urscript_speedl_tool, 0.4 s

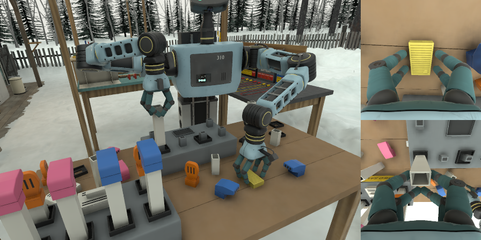R -84 260 670, 1 100 1, 92 -1 39, 27, tips 19 -22 131, 19 21 131, -19 6 126, -19 -6 126. L 225 479 601, 0 100 0, -90 0 -43, 54, tips 19 35 131, 19 -35 131, -19 -35 131, -19 35 131. Base. Camera 505, -2 40 92, 100 4 0

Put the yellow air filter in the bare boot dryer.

speedl(in_tool([-0.001, -0.001, 0.048, 0.00, 0.00, 0.00]), a=5) # right
rq_move(225) # right
set_thumb([0.000, -0.025, 0.008]) # right
set_index([0.000, 0.044, 0.019]) # right
set_middle([0.000, 0.011, 0.005]) # right
set_ring([0.000, -0.010, 0.003]) # right
speedl(in_tool([-0.001, 0.001, 0.007, 0.00, 0.00, 0.00]), a=5) # left
rq_move(190) # left
set_thumb([0.000, -0.013, 0.000]) # left
set_index([0.000, 0.011, 0.000]) # left
set_middle([0.000, 0.011, 0.000]) # left
set_ring([0.000, -0.011, 0.000]) # left
set_base([0.000, 0.000, 0.000])
